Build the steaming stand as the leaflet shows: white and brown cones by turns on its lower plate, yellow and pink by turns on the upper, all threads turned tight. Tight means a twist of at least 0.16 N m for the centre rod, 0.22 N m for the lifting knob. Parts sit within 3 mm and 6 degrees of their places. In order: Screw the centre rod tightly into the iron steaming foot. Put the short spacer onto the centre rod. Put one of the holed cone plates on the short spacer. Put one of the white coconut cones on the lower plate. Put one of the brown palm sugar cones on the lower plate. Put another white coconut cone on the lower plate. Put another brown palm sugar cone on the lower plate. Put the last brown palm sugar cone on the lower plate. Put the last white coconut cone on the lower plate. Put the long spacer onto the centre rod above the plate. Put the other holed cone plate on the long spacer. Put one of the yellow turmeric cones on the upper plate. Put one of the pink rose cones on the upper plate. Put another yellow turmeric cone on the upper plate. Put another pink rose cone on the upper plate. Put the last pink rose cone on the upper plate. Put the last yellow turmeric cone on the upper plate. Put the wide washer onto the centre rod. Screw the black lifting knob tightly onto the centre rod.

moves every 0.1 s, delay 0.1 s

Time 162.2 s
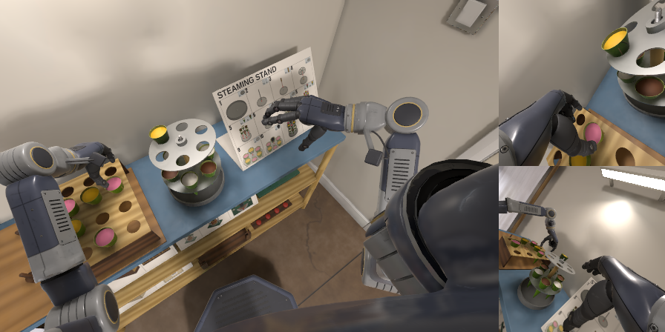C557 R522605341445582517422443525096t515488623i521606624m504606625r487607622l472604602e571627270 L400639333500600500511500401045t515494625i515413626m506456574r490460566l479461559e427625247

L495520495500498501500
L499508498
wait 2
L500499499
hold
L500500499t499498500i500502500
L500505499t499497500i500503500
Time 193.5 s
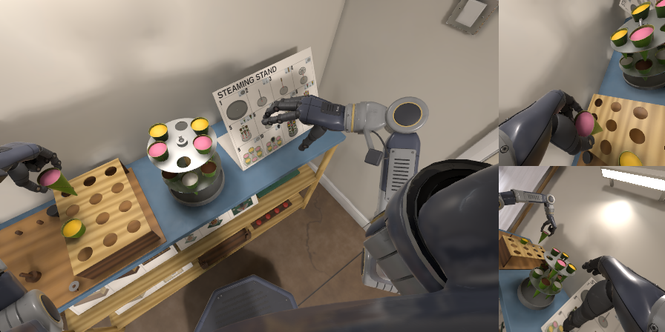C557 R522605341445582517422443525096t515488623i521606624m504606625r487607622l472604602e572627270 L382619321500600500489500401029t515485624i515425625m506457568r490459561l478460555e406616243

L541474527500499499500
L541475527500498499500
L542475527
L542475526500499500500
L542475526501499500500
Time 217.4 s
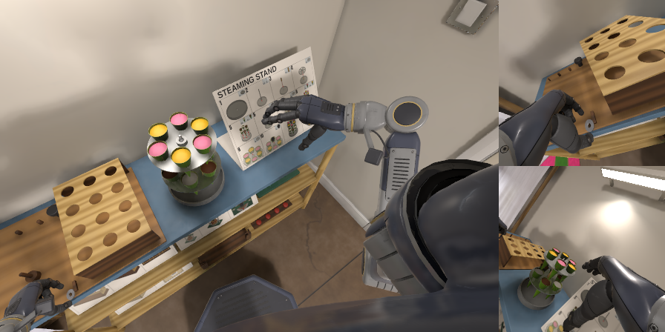C557 R522604341445582517422443525096t515488623i521606624m504606625r487607622l472604602e572626271 L378672260511598514568503427025t515481625i515426626m507457574r490460566l478461560e390567179

L502508500
L502509500
L502508500
L501506500
L501504500
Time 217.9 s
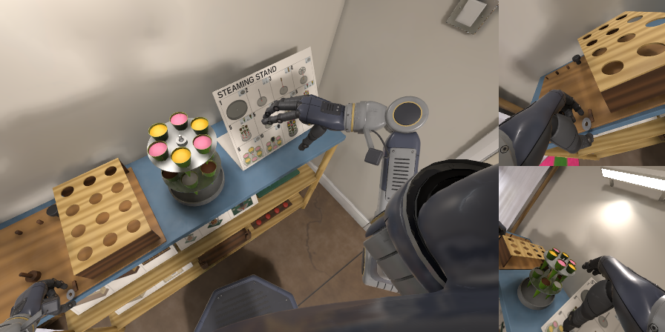C557 R522604341445582517422443525096t515488623i521606624m504606625r487607622l472604602e572626271 L379676260511598514568503427025t515481625i515426626m507457574r490460566l478461560e391571179

hold
hold
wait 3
Lt500493500i500507500
L501501499
Lt500493500i500508500
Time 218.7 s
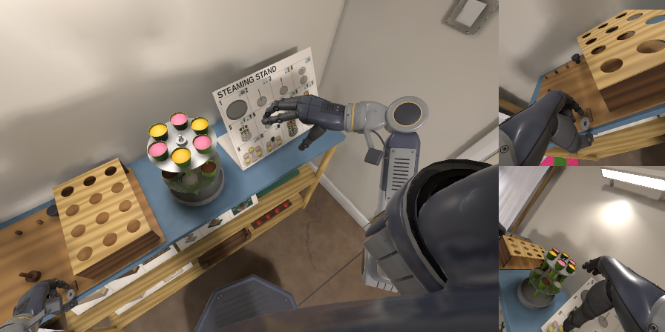C557 R522605341445582517422443525096t515488623i521606624m504606625r487607622l472604602e572626271 L379677260511598514568503427023t515480625i515427626m507457574r490460566l478461560e391573179

Lt500494499i501509499
Lt500495500i501510499
Lt500496500i501510499
Lt500497500i501509499
Lt500495500i501510499
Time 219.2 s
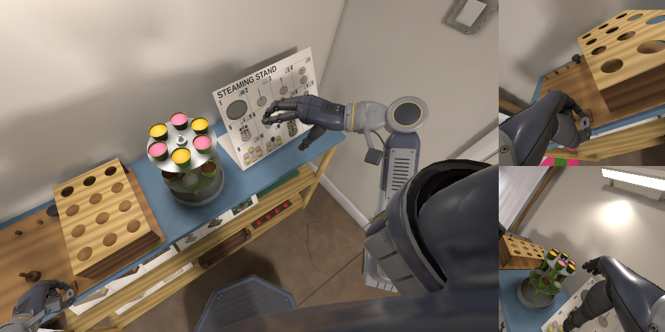C557 R522605341445582517422443525096t515488623i521606624m504606625r487607622l472604602e572626271 L379677260510598514568503427011t515470625i515432627m507457574r490460566l478461560e391573178

Lt500498499i501507498
Lt500494498i501511497m500500498r500500499l500499499
Lt501491497i502513496m500500497r500500497l501500497
Lm500500497l501499497
Lm500500497r500500497
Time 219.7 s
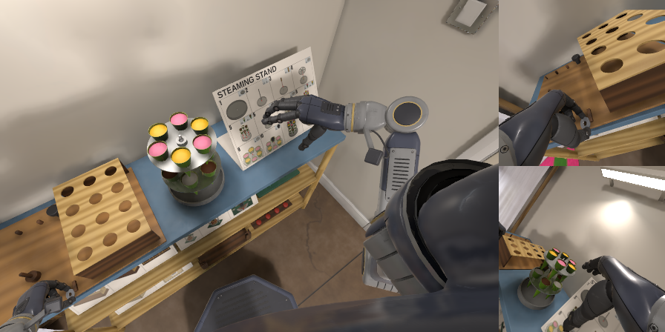C557 R522605341445582517422443525096t515488623i521606624m504606625r487607622l472604602e572626271 L379677260510598514568503427008t515469624i515435626m507456573r490460564l479461559e391573178

Lt500497499i500504499m500500497r500500497l501500497
L500500500i499500500m500500497l500500498
Lm500500497r500500497l500500498
Lt500497499m500500497r500499498l500499498
Li500501500m500500497
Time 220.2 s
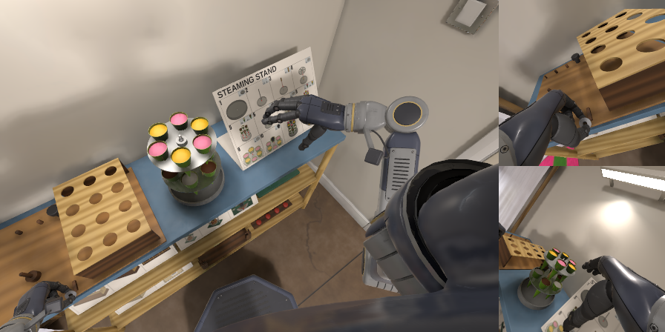C557 R522604341445582517422443525096t515488623i521606624m504606625r487607622l472604602e572626271 L379678260511598514568503427000t515464623i516445624m507456568r490460560l479460555e391573179

Lm500499498r500499499l500499499
Lr499499499
hold
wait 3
L498497502
L495495504
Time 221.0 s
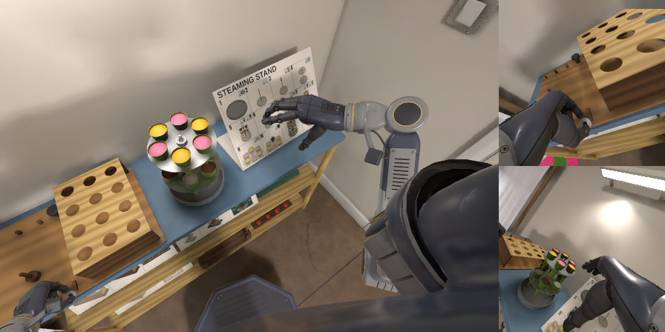C557 R522604341445582517422443525096t515488623i521606624m504606625r487607622l472604602e572626271 L379677260511598514568503427000t515464623i516445624m507455565r490459558l478459553e391573179

L491492508498500500500
L489490512497500499500i500502499r500499500
L486488518495500497500t500502501i500499500m500500501
L482487521493500496500i500498501r500500501l501500501
L482488522492500496500m500501502e476468553
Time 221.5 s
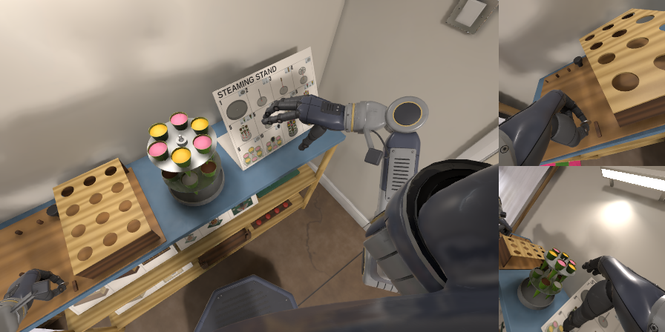C557 R522604341445582517422443525096t515488623i521606624m504606625r487607622l472604602e572626271 L372673267514599508568496427000t515463623i517445623m507455565r490458558l478459553e382564191

Re497498498 L483492522492500497500i500500501r500501502e486478545
L484496520493501497500t500499501i500501501m499501508r500502507l500502506e491485538
L486499517494500497500i500502501r500501507e494491533
L488500515495500497500t500498501i500503501e497496527
Re501500501 L487501514495500498500t500497501i500505500e498499525
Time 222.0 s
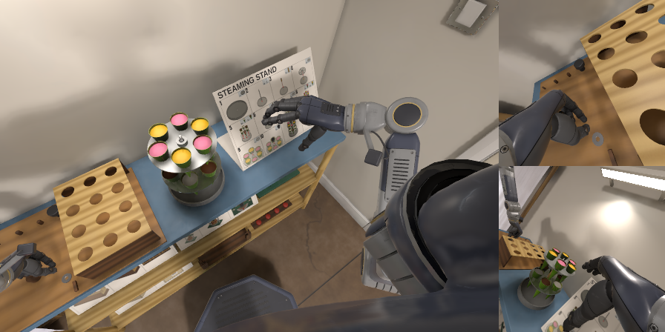C557 R522605341445582517422443525096t515488623i521606624m504606625r487607622l472604602e571627270 L364670277520598494567482428000t515463624i516445626m506457573r490460566l478461559e374552214

L492501511496500498500t500496500e498502519
Re497497498 L497500504t500495500e499501508
L501502499t500496499i501505499r500500499e500503501
Lt500495498i501506498m500500498r500500497l501499498e500502500
Li501506498m500500497l501500497
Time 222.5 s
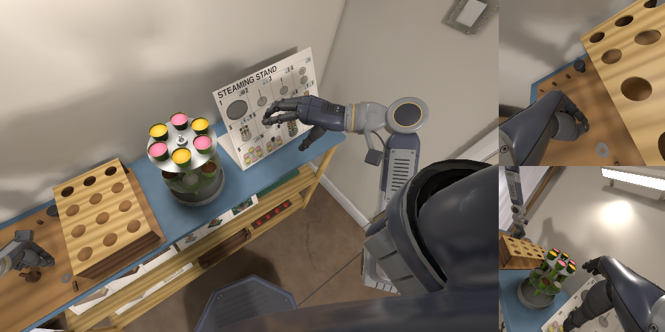C557 R522605341445582517422443525096t515488623i521606624m504606625r487607622l472604602e572627270 L361671281522597490567477429000t515460625i517448626m506457574r490460566l478461560e373552222

Lm500500497r500500497l501500497
Lm501500497l500500498
Lt500500501i500498501
R501499499 Lt499516503i498479504m500500501
Lt499532503i497459502m500500503r500500501l500500501
Lt501537500i499459499m500500504r500500502l500500502
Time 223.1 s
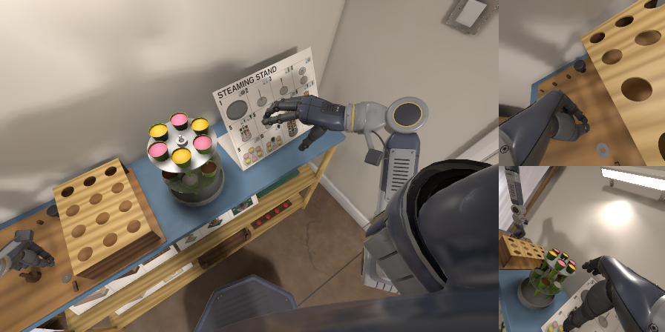C557 R522605341445582517422443525096t515488623i521606624m504606625r487607622l472604602e572627271 L360671281522597490567477429000t515464626i516442627m507457570r490460562l479461556e373552221

Lt501535496i500468495
Lt501523496i501483496r500500502l500500502
Lt500513497r500500502
hold
L501498499t500495501i500504501l501500501
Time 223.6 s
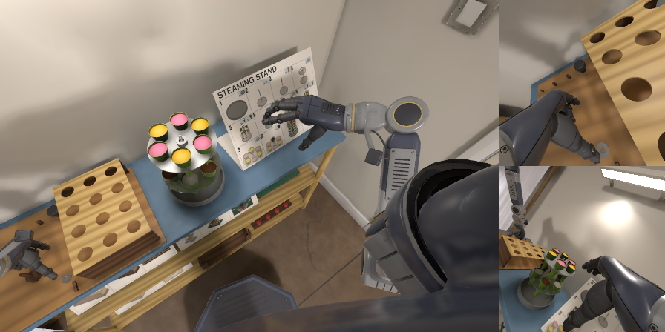C557 R522605341445582517422443525096t515488623i521606624m504606625r487607622l472604602e572627271 L360671281522597490567477429069t515511624i515395624m507457574r490460565l478461559e373552221

L505491495501502503500t500489501i500512501
L509485490503504506500t500486500i500512501
L515492483505505509500t500489496i500512494
L521503479506506511500t500490491i500512487
L520513482506506511500t501488484i501512484
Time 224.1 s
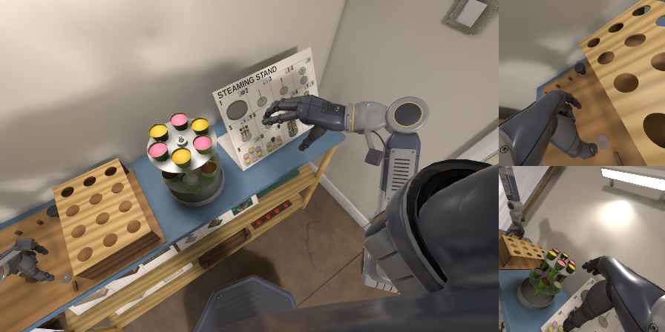C557 R522605341445582517422443525096t515488623i521606624m504606625r487607622l472604602e572627270 L364668276514599493564485425048t515496623i515410624m507457574r490460566l479461560e375557205

L516523487505505509500t501489486i501510489
L511525491503503506500t499495497i499500500
L506516495t499498500i500502499m500500499r500500499l500500499
L503505498501501501500t500498498m500500501r500500501l500501500
Lt501499496i501502497l500500501
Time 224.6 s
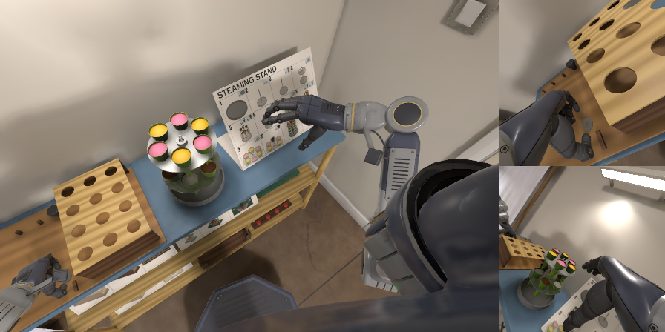C557 R522605341445582517422443525096t515488623i521606624m504606625r487607622l472604602e572627271 L370677271500600500560499420029t516484610i515422611m507457574r490460566l479461559e388580186

L501500499500500500500t500499497i500503499l500500501
Lt500499499i500501499r500500499
Lt500497499i501503499m500500499l500500499
L500502499t500499500i500501500
L500507499t500498500i500503500r500500499
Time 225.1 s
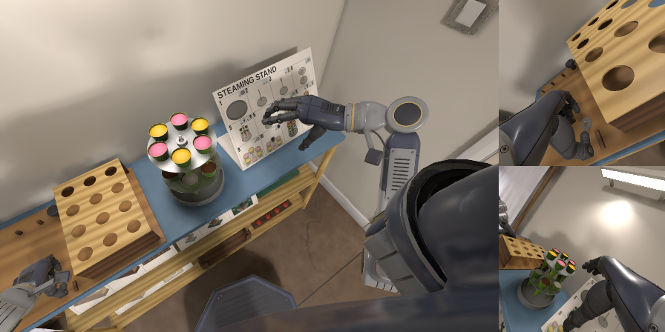C557 R522605341445582517422443525096t515488623i521606624m504606625r487607622l472604602e572627271 L371678271500600500560500420024t516481606i517427607m507457574r490460566l479461560e389581185

L501509499t500501500i500501500r500500501
L501507499t501499500i500499500m500500501r500500501
L500505499
L500503500t500499500
L501502500
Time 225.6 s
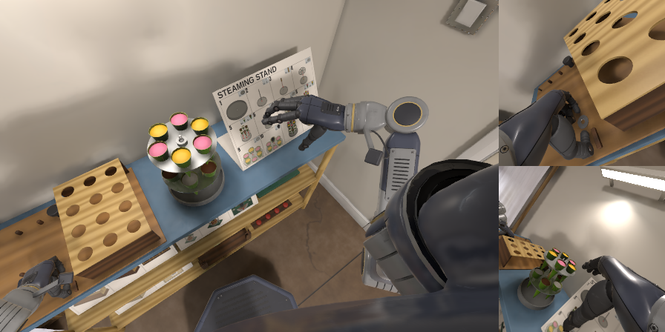C557 R522605341445582517422443525096t515488623i521606624m504606625r487607622l472604602e572627271 L370682270500600500560500420022t517479606i517427607m507457574r490460566l478461559e390584186

hold
L501500499
Li500500501
hold
Lt500495500i500504501
hold
Lt501496500i501505500
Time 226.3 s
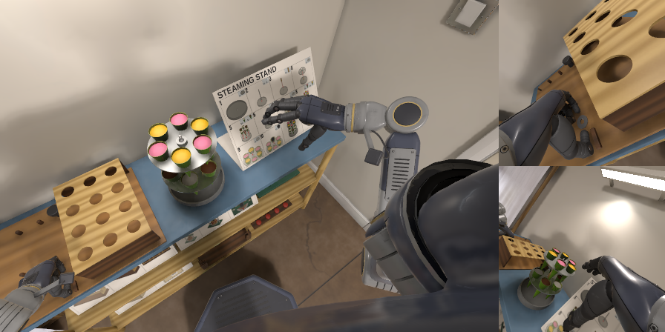C557 R522605341445582517422443525096t515488623i521606624m504606625r487607622l472604602e571627271 L370682271500600500560500420021t517478606i517427607m507457575r490460566l478461559e390585186

Li501505500
Li501505500
Lt500499500i500505500
Lt500498500i500505500
Lt500497500i500505500
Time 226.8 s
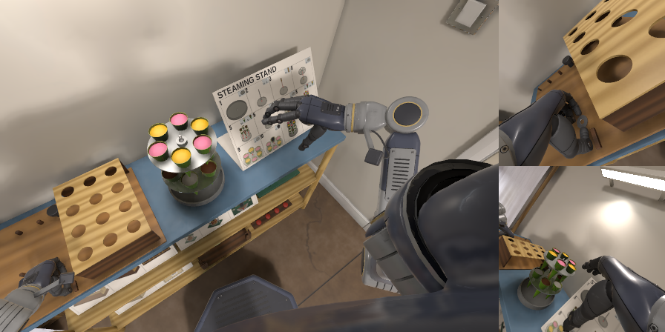C557 R522605341445582517422443525096t515488623i521606624m504606625r487607622l472604602e571627271 L370682271500600500560500420013t517473606i518434607m507457575r490460566l478461559e390585186

Lt500497500i500505500
Lt500501500i500501500
Lt500498499i500502499m500500498r500500499
Lt500496498i501505498m500500497r500500497l501500497
Lt501495498m500500497
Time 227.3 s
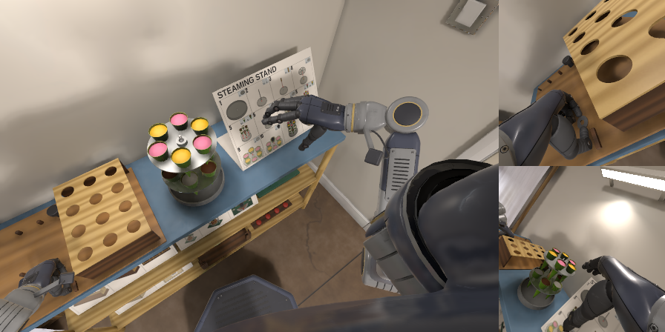C557 R522605341445582517422443525096t515488623i521606624m504606625r487607622l472604602e571627271 L370682271500600500560500420010t517472606i518437607m507457574r490460566l478461559e390584186

Lt500496498i501505498m500500497r500500497
L500499499m500500497r500500497l501499498
L500496499m500500497r500500497l501499498
L500493500m500500497r500500497l500500498
L501491500m500500497r500500497l500500498
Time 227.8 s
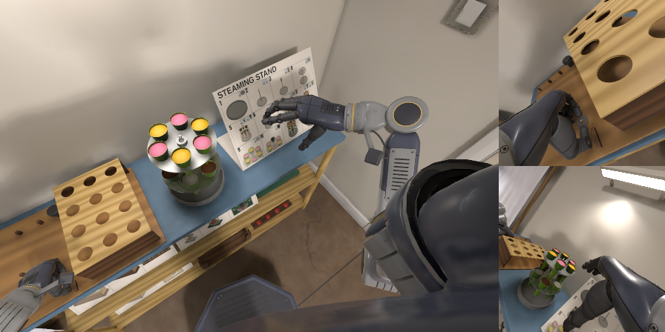C557 R522605341445582517422443525096t515488623i521606624m504606625r487607622l472604602e572627271 L370682270500600500560500420010t518471607i518437608m507457569r490460561l479460555e390584186

L501490500
L501490499m500500497r500499498l500499498
L501492500
L500496500
L500498499m500499498r500499499l500499499
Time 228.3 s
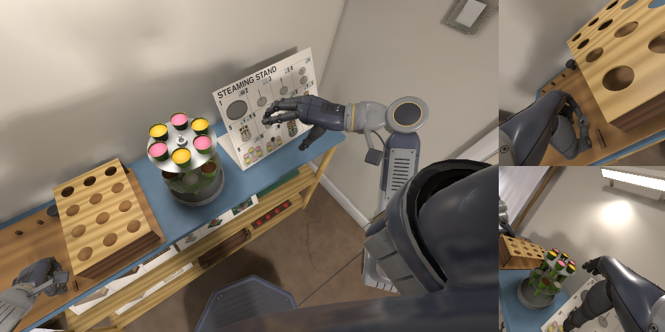C557 R522605341445582517422443525096t515488623i521606624m504606625r487607622l472604602e571627271 L371677271500600500560500420010t518471607i518437608m507456564r490459558l479459552e389580185

hold
hold
Lm500499500r499499499
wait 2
L501486500
L502471502500501500500e491473499
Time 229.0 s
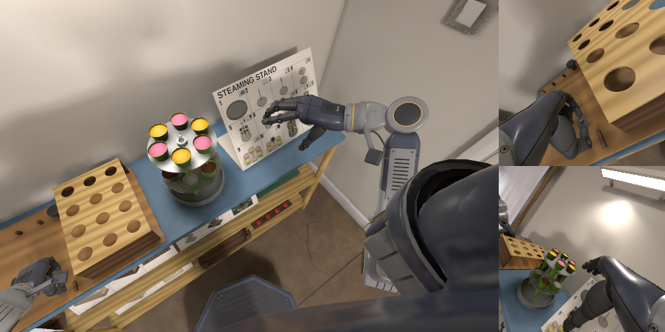C557 R522605341445582517422443525096t515488623i521606624m504606625r487607622l472604602e572627271 L370677270500600500560500420010t518471607i518437608m507455563r490458556l478458551e389580185

L507459506500502500500e487462503
L513453511500504500500
L520454518500506500500
L527458524500508500500
L532466529500510500500
